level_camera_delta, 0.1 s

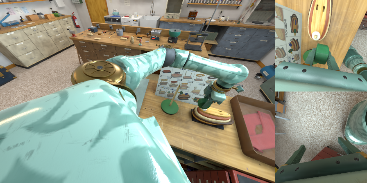R 104 747 -403, -25 89 -38, -25 31 92, 110. L 391 445 304, -1 100 0, -35 -1 -94, 36. Base. Head 69 48. Camera 1482, 0 75 66, 100 0 0

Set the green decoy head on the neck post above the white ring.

R500500500 L529497511501497499490 B500500500
